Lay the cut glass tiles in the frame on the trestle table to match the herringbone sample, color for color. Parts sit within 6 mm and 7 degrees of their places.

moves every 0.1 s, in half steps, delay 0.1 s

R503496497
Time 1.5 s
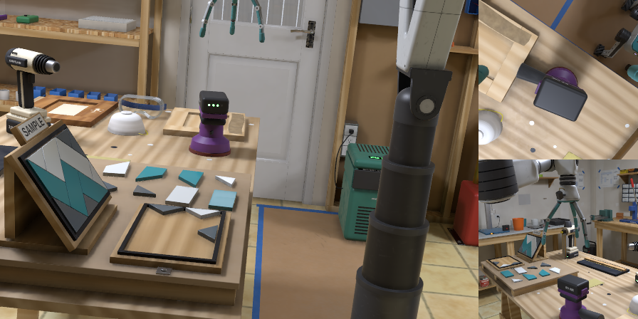C516 R498548735500600500501500400175t500404700i583548700m417548700e581493769

B500503500
B500511500
B501522500
R502494489 B502534501
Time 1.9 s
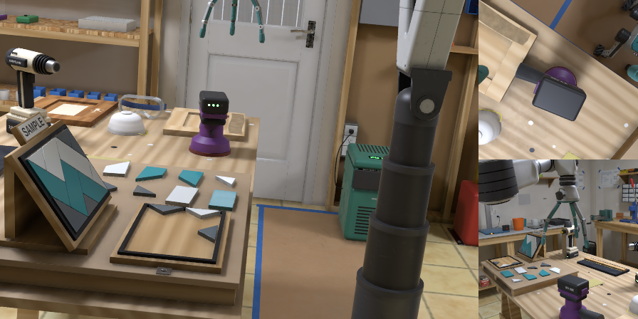C516 R498549732500600499501499400175t500404700i583548700m417548700e581493765

B502544501
B502552501
B503558501
B503563501
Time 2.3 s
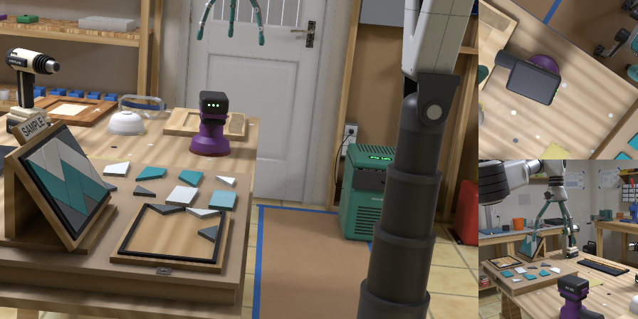C516 R497548709500600500501500400175t500404700i583548700m417548700e579493743

B503566501
B503568501
B503567501
B503565501
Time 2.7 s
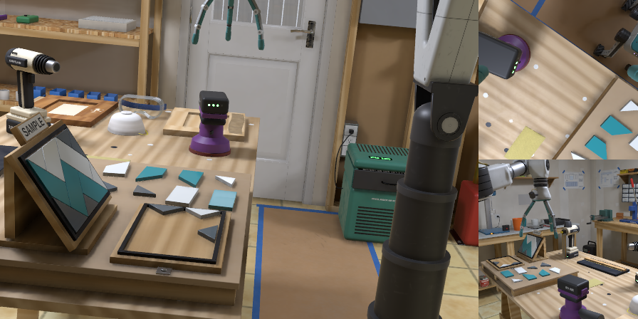C516 R495548679500600500502500400175t500404700i583548700m417548700e578493714

B503561501
B503556501
B502548501
B502539501
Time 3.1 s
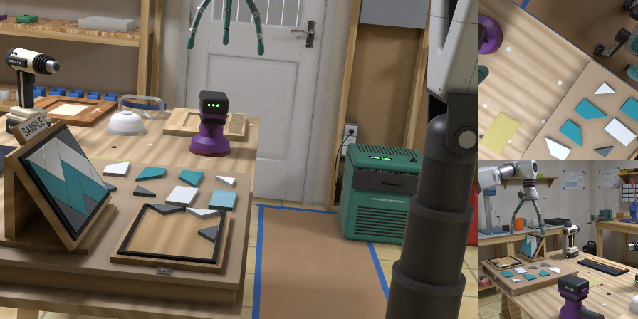C516 R494548655500600500502500400175t500404700i583548700m417548700e578493691

B501529500
B501519500
hold
hold
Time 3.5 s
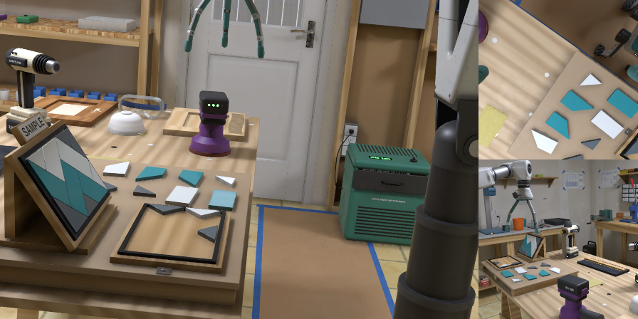C516 R494548646500600500502500400175t500404700i583548700m417548700e578493682

hold
hold
hold
hold
